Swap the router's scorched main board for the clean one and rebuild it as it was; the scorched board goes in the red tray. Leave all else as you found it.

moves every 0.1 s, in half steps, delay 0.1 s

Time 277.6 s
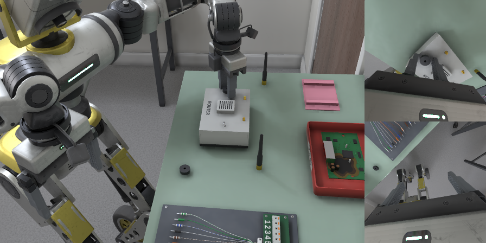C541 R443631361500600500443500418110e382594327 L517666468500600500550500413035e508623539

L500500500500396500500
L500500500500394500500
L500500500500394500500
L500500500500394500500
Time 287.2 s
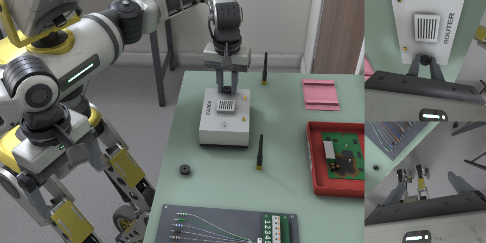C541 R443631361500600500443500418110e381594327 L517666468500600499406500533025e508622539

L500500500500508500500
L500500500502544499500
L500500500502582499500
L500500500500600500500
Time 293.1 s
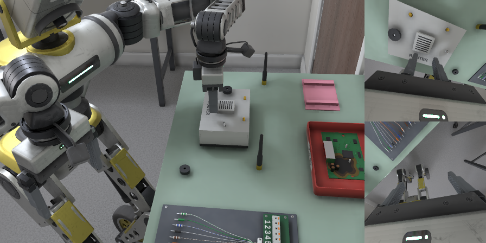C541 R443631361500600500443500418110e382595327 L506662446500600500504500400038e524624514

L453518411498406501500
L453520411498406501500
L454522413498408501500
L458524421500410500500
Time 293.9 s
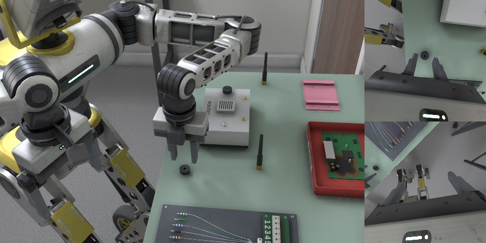C541 R443631361500600500443500418110e382595327 L488672413500600501597500477038e527628472

L500514500498486501500
L501508502500492500500
L500504500
hold
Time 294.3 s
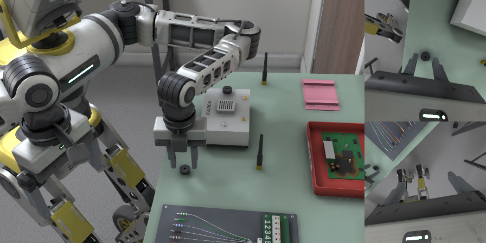C541 R443631361500600500443500418110e382595327 L487676412500600500600500491038e526630472

hold
hold
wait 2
L502512499
L502524499
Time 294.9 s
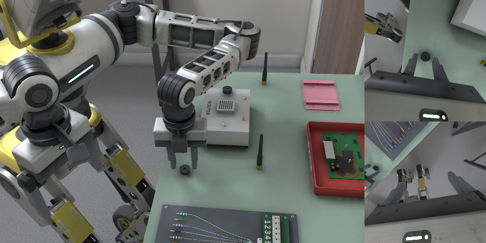C541 R443631361500600500443500418110e382595327 L487676412500600500600500491038e526630472

L500524500
L500516500
L500508500
hold
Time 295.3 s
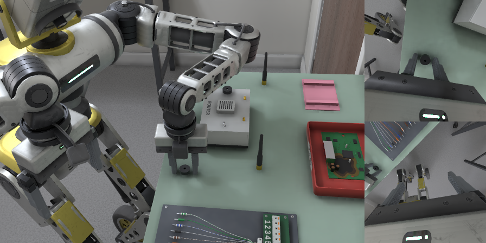C541 R443631361500600500443500418110e382595327 L488681412500600500600500491038e526633472

hold
L500500500500500500482
hold
hold
L500500500500500500493
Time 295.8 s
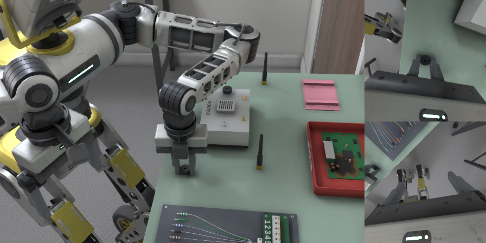C541 R443631361500600500443500418110e382595327 L488681412500600500600500491024e526633472

L500496500
L500478500
L503458503500492500504
L514446513500464500500
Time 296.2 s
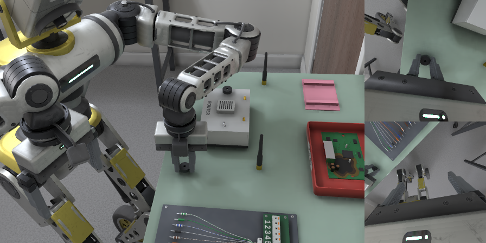C541 R443631361500600500443500418110e382595327 L488677412500600500600500492024e526632472

L526444524500432500500
L534456532500412500500
L537474535500404500500e509480552
Re500500500 L538482537500400500500
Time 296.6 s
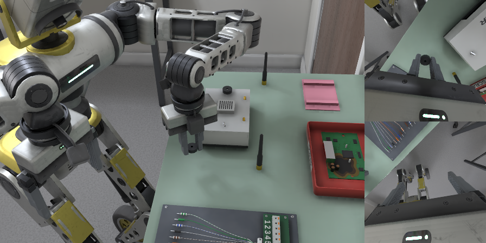C541 R443631361500600500443500418110e382596327 L495667418500600500585500552024e528625481

L537482535500400500500
L537482535500400500500
L537486535501398502500
L537484535501398502500
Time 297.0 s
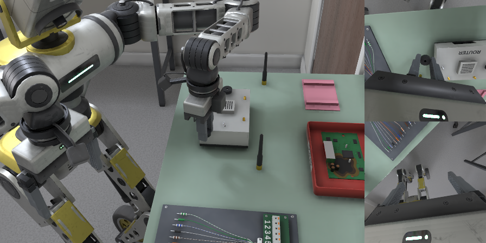C541 R443631361500600500443500418110e382595327 L503663426500600500524500597024e528622493

L537484535500400500500
L535486534502402499500
L531492528502408499500
L522500519500426500500
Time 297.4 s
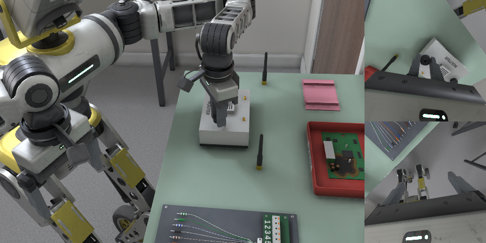C541 R443631361500600500443500418110e382595327 L510660433500600500460500592024e527621500

L512508511500446500500
L506510505500464500500
L502508501500480500500
L500506500500490500500
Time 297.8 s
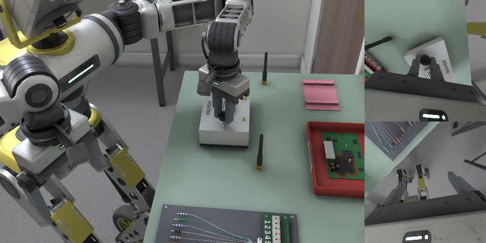C541 R443631361500600500443500418110e382595327 L512661435500600500429500570024e527621504

L500504500500494500500
hold
hold
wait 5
L500504500
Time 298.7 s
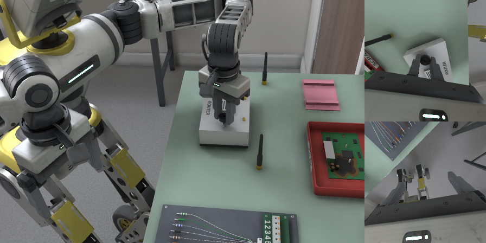C541 R443631361500600500443500418110e382595327 L512662435500600500426500568024e527622504

L501508502
L501512502
L500512500
L500512500
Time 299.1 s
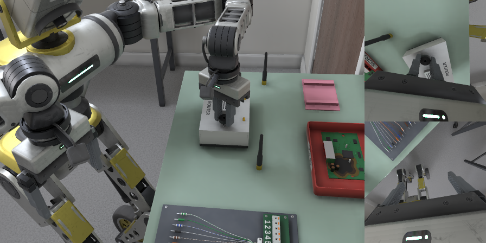C541 R443631361500600500443500418110e382595327 L513664435500600500426500568024e526623505

L500510500
L500506500
hold
hold
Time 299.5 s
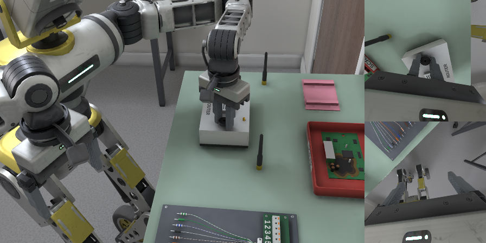C541 R443631361500600500443500418110e382595327 L512666435500600500426500568023e526623505

L500502500500544500500
L500502500500588500500
L500502500500604500500
L500502500500606500500
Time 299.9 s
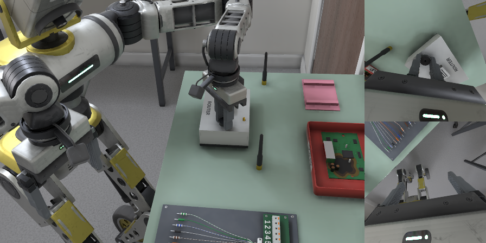C541 R443631361500600500443500418110e382595327 L512666435500600500461500592023e526624505

L500502500500606500500e500498500
L500502500500606500500
L500502500500606500500
L500502500500606500500
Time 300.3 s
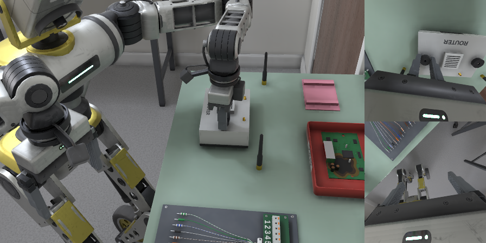C541 R443631361500600500443500418110e382595327 L512666435500600500539500592023e526624505

L500502500499606498500
L500502500499606498500
L500502500500606500500
L500502500500606500500e500498500
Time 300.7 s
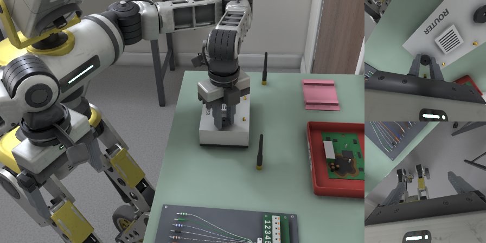C541 R443631361500600500443500418110e382595327 L512666435500600500594500535023e526625505

L498502501500606500500
L498502501500606500500
L498502501500606500500
L498502501500606500500
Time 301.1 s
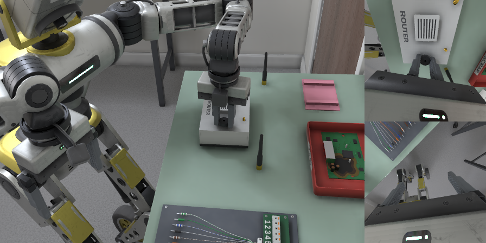C541 R443631361500600500443500418110e382595327 L512666435500600500585500448023e526625504

L498502501500606500500
L498502501500606500500e500498500
L498502501500606500500
L498502501500606500500
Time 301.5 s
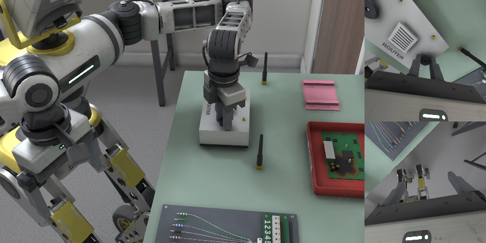C541 R443631361500600500443500418110e382595327 L512666435500600500532500405023e527625504

L498502501500606500500
L498502501500606500500
L498502501500606500500
L498502501500606500500e501498502
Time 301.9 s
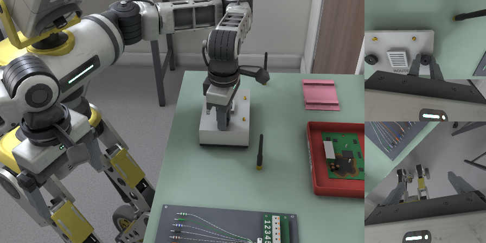C541 R443631361500600500443500418110e382595327 L512666435500600501454500411023e527626504

L498502501500608500500
L498502501500600500500
L498502501498562501500
hold
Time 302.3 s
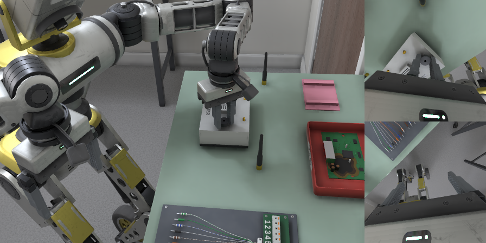C541 R443631361500600500443500418110e382596327 L512666435500600500405500469023e527626504

hold
L498502501500500500500
L500500500
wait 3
L500500500500500500512
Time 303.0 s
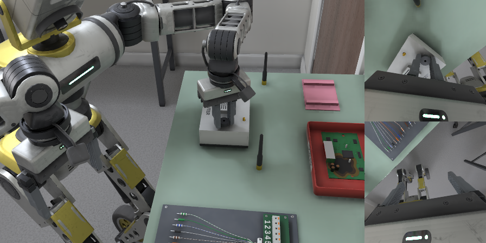C541 R443631361500600500443500418110e382596327 L512666435500600500405500470023e527626504

hold
L500500500500496500500
L500500500500464500500
L498502501500422500500
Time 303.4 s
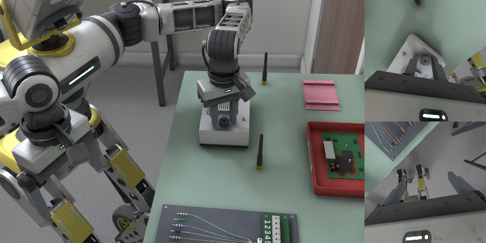C541 R443631361500600500443500418110e382596327 L512666435500600500406500466035e527626504

L498502501500400500500
L500502500500394500500
L500500500498394501500
L500500500498394501500
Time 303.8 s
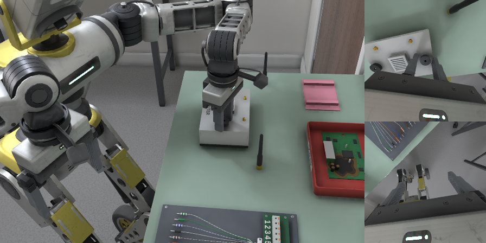C541 R443631361500600500443500418110e382596327 L512666435500600500455500411035e527627504

L500500500500394500500e501494502
L500500500501394502500
L500498500500394500500
L500500500500394500500
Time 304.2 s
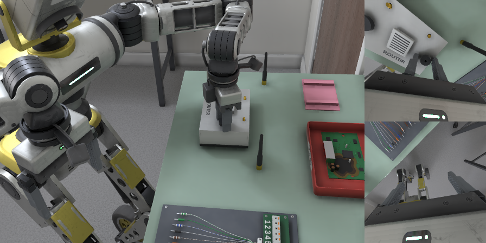C541 R443631361500600500443500418110e382596327 L512666435500600500533500406035e526626504

L499500498500394500500
L500500500500394500500e500494500
L500500500500396500500
L500500500498396501500
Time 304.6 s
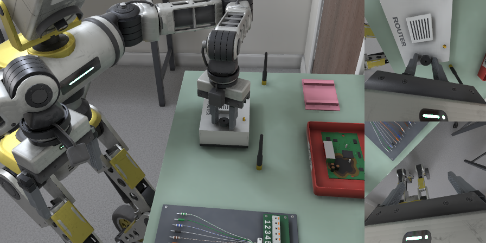C541 R443631361500600500443500418110e382596327 L512666435500600500591500459035e527625504

L500500500498394501500
L500500500500394500500
L500500500500394500500e500494500
L500500500500394500500
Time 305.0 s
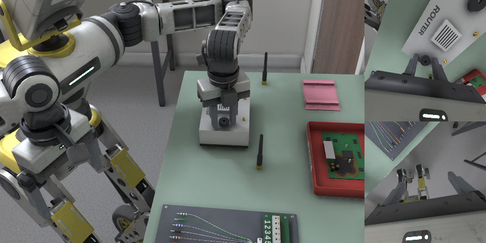C541 R443631361500600500443500418110e382596327 L512666435500600500593500537035e526625505

L500498500500394500500
L500500500501394502500
L500500500501394502500
L500500500500394500500e500492500
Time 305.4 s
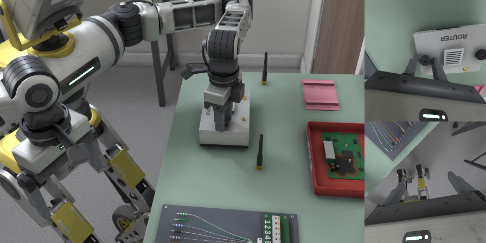C541 R443631361500600500443500418110e382596327 L512666435500600500528500596035e526625505

L502500499500394500500
L500500500500396500500
L500500500500396500500
L499500498500398500500
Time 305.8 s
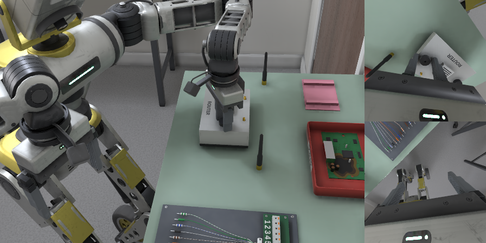C541 R443631361500600500443500418110e382596327 L512666435500600500451500587035e526624505

L499500498500430500500
L500500500500472500500
hold
hold
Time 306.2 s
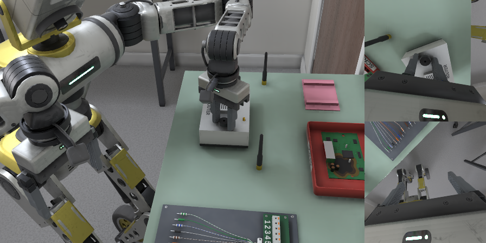C541 R443631361500600500443500418110e382596327 L512666435500600500426500567035e527624505

L500500500500500500484
hold
hold
hold
L500500500500504500492
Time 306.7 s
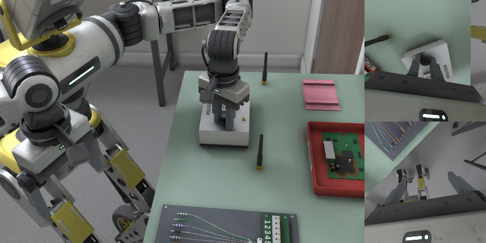C541 R443631361500600500443500418110e382596327 L512666435500600500426500567025e527624505

L500500500500536500500
L500500500500578500500
L500500500500600500500e500496500
L500500500500606500500
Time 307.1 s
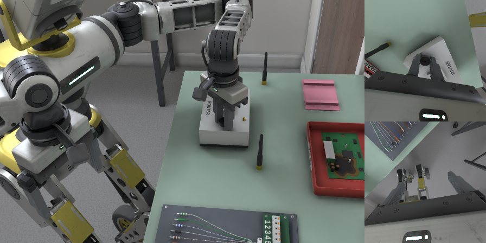C541 R443631361500600500443500418110e382596327 L512666435500600500449500586025e527624505

L500500500500606500500
L500500500500606500500
L502500499500606500500
L501500498500606500500
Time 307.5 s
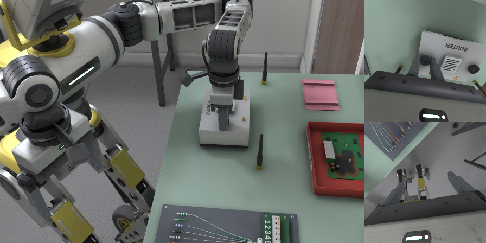C541 R443631361500600500443500418110e382596327 L512666435500600500526500597025e526624505

L501500498499606498500
L499500498499606498500e500496500
L499500498500606500500
L499500498500606500500
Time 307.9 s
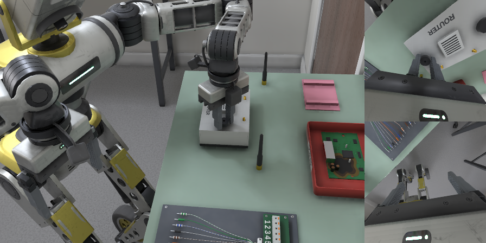C541 R443631361500600500443500418110e382595327 L512666435500600500592500539025e526624505

L499500498499606498500
L499500498499606498500
L499500498500606500500
L499500498500606500500
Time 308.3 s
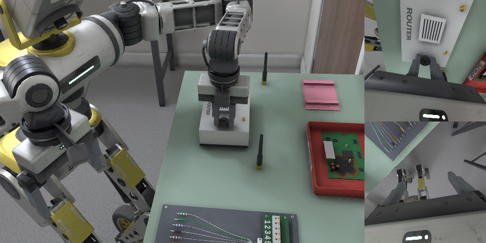C541 R443631361500600500443500418110e382595327 L512666435500600500592500461025e527626504

L499500498498606501500
L498500499498606501500e499500498
L498500499500606500500
L498500499500606500500
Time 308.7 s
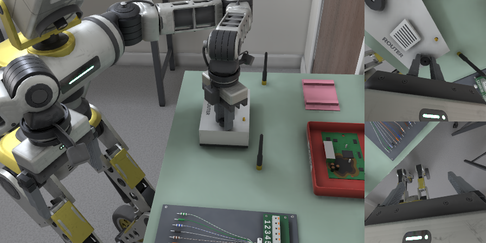C541 R443631361500600500443500418110e382596327 L513666435500600500544500410025e527626504

L498500499500606500500
L498500499500606500500e501498502
L498500499500606500500
L498500501500606500500
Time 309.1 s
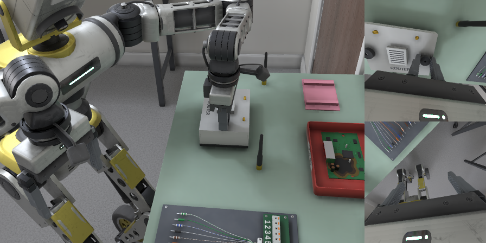C541 R443631361500600500443500418110e382596327 L513666435500600500457500410025e527626504

L498502501500606500500
L498502501500604500500
L498502501500570500500
L498502501500528500500
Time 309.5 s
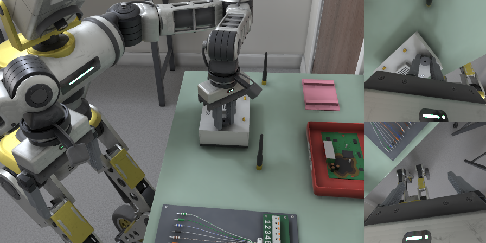C541 R443631361500600500443500418110e382596327 L512666435500600500407500464025e527627504

hold
hold
L498500501500500500511
hold
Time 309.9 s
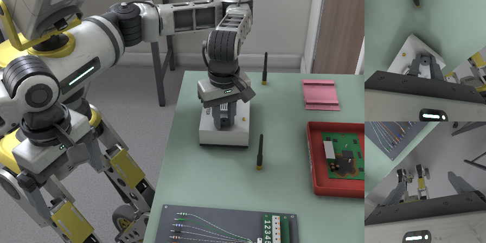C541 R443631361500600500443500418110e382596327 L512666435500600500405500470025e527627504

L500500500500496500500
L502500499500462500500
L502500499500420500500e500494500
L500500500500400500500
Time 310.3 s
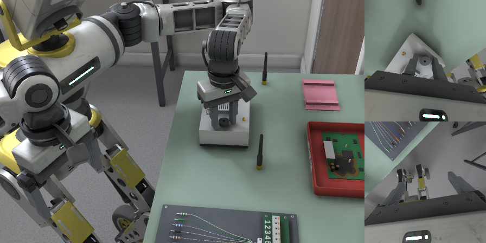C541 R443631361500600500443500418110e382596327 L512666435500600500412500452036e527627504

L500500500500394500500
L500500500500394500500
L500500500500394500500
L500500500500394500500e500492500
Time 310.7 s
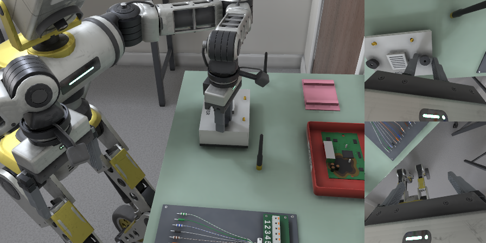C541 R443631361500600500443500418110e382596327 L512666435500600500464500407036e527627504

L500500500500394500500
L500498500500394500500
L500500500500394500500
L500500500500396500500
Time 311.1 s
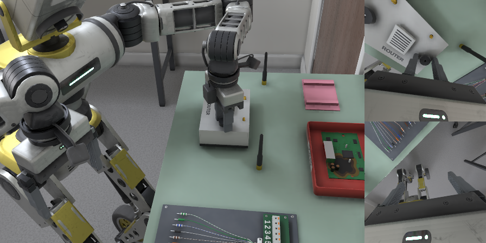C541 R443631361500600500443500418110e382596327 L512666435500600500551500414036e527626504

L500500500498396501500
L500500500498394501500
L500500500500394500500e500494500
L500500500500394500500
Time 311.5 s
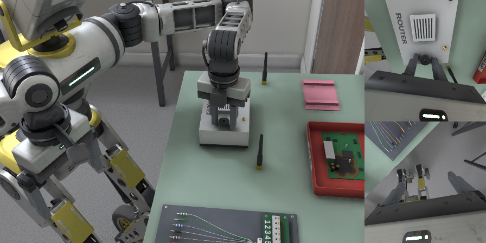C541 R443631361500600500443500418110e382596327 L512666435500600500595500468036e527626504

L500500500500394500500
L500500500500394500500
L500500500500394500500
L500500500500394500500e500492500
